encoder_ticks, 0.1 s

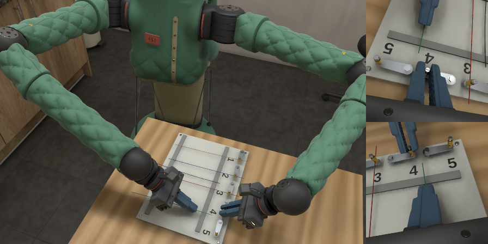R joints 106 14 -115 91 134 -22 145, 801 258 833, 8 76 -64, 100 -10 0, 0. L joints 100 63 -105 93 138 -68 103, 793 350 837, -6 -71 -71, -100 9 0, 8. Torso joints 457. Base. Camera 1289 333 1679, -68 -15 -71, -22 98 1
3259,2203,736,3083,3577,1798,3694,0,3187,2762,853,3110,3616,1274,3220,8,457,0,0,2048

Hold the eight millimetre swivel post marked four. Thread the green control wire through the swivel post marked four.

3287,2190,706,3106,3588,1835,3720,0,3189,2770,849,3120,3611,1296,3243,0,458,0,0,2048
